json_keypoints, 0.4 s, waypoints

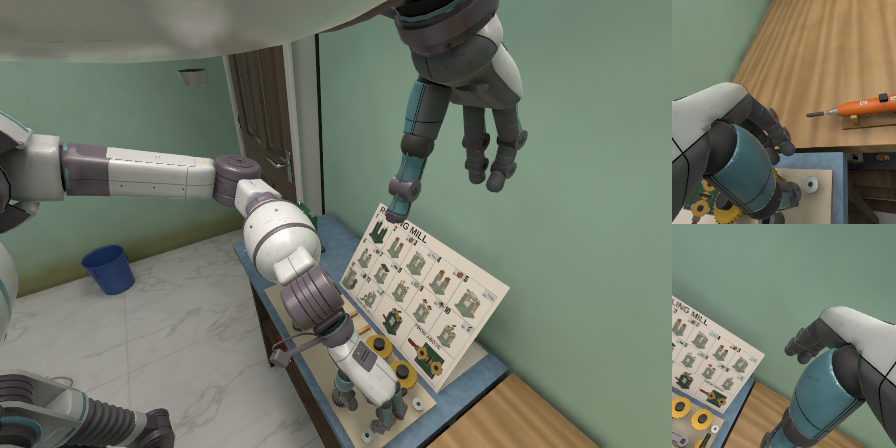R 578 -382 566, 0 0 -100, 100 0 0, 119, tips 21 -14 152, 30 130 154, 6 130 155. L 504 -365 120, 0 -1 -100, -47 88 -1, 32, tips 21 -31 153, 34 -84 155, 9 -84 154. Camera 311 -566 721, 46 70 -56, 83 -55 -1
{"right": {"points": [578.2, -381.4, 685.9, 509.0, -381.9, 565.8, 648.0, -381.8, 566.1], "thumb": [21.3, -13.6, 151.9], "index": [29.9, 129.6, 153.6], "middle": [5.7, 130.3, 154.5]}, "left": {"points": [503.8, -363.9, 240.3, 491.3, -341.8, 120.1, 515.8, -387.8, 120.4], "thumb": [21.3, -31.5, 152.8], "index": [33.7, -84.1, 154.5], "middle": [8.7, -84.1, 154.4]}}

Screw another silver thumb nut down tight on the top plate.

{"right": {"points": [578.2, -380.6, 686.0, 509.1, -380.9, 565.8, 648.1, -380.8, 566.2], "thumb": [21.2, -13.5, 151.9]}, "left": {"points": [501.9, -366.0, 236.2, 489.8, -344.4, 115.9, 514.5, -390.9, 116.6], "thumb": [21.7, -30.4, 153.0], "index": [34.1, -84.3, 154.8], "middle": [8.7, -84.3, 154.5]}}
